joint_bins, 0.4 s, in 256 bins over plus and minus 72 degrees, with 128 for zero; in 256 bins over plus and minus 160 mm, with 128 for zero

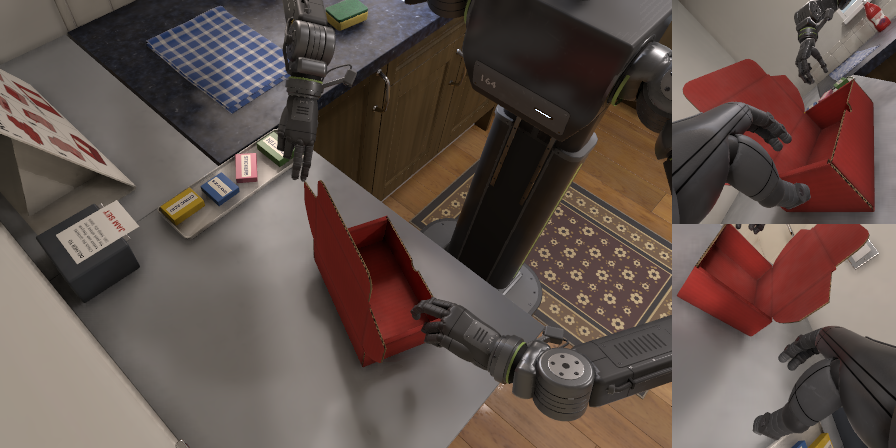R joints 73 78 -78 132 65 -47 16, 454 -216 107, 19 -2 -98, 73 68 13, 60, tips 13 3 105, 20 76 106, 5 76 105, -8 34 56, -18 33 50. L joints 55 54 -61 87 139 -55 -79, 527 151 87, 8 -57 -82, -11 81 -57, 45, tips 12 -10 105, 20 -68 105, 5 -68 105, -9 -34 55, -18 -33 50. Torso joints 748. Base. Camera 886 275 841, -42 -39 -82, -70 71 2

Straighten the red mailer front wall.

125 140 129 137 118 119 158 191 128 128 128 128 128 128 128 128 128 128 128 128 128 128 128 129 128 127 128 129 128 127 145 128 128 128 128 128 128 128 128 128 128 128 128 128 128 128 128 128 128 128
